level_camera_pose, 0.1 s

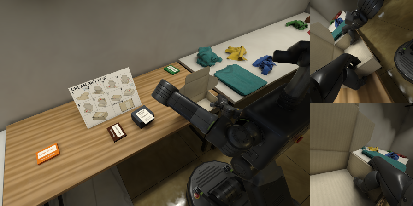R 407 923 891, -20 80 56, 34 -48 81, 2, tips 26 31 123, 20 52 126, 4 43 123, -13 48 122, -27 49 109. L 211 923 762, 0 100 0, -87 0 -50, 28, tips 16 -29 123, 21 -72 125, 4 -73 125, -12 -71 122, -27 -70 109. Base. Camera 943, -3 72 69, 100 4 0
R602731473480580556534452581002t500500500i500500500m500500500r500500500l500500500 L553731440500600500413500450028t500500500i500500500m500500500r500500500l500500500 B500500500

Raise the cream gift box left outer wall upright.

R602734473481580557534451580000t491505499i500489497r500499500 L552731440507600503414508450011t500495499i500508499m500504499r500502499l500501500
